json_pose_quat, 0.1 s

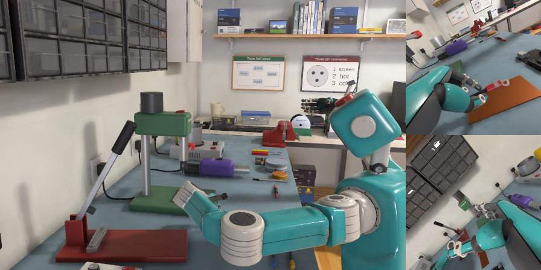R 316 -94 341, -12 99 11, 98 13 -11, 63, tips 10 -8 81, 14 69 82, 3 70 83, -8 70 80, -19 69 68. L 362 223 43, -13 -55 -82, -80 55 -24, 3, tips 11 -19 82, 11 -35 82, 4 -29 44, -6 -27 40, -14 -27 36. Camera -302 754 455, 80 -56 -22, -57 -82 1
{"right": {"position": [0.316, -0.094, 0.341], "rotation": [0.584, -0.470, -0.475, -0.461], "gripper": 0.063, "thumb": [0.010, -0.008, 0.081], "index": [0.014, 0.069, 0.082], "middle": [0.003, 0.070, 0.083], "ring": [-0.008, 0.070, 0.080], "little": [-0.019, 0.069, 0.068]}, "left": {"position": [0.362, 0.223, 0.043], "rotation": [0.187, 0.413, -0.862, 0.230], "gripper": 0.003, "thumb": [0.011, -0.019, 0.082], "index": [0.011, -0.035, 0.082], "middle": [0.004, -0.029, 0.044], "ring": [-0.006, -0.027, 0.040], "little": [-0.014, -0.027, 0.036]}}

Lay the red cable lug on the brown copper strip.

{"right": {"rotation": [0.584, -0.469, -0.475, -0.462]}, "left": {"position": [0.359, 0.208, 0.023], "rotation": [0.191, 0.439, -0.853, 0.210], "gripper": 0.000, "thumb": [0.010, -0.026, 0.081], "index": [0.012, -0.030, 0.080], "ring": [-0.006, -0.028, 0.039], "little": [-0.014, -0.027, 0.035]}}
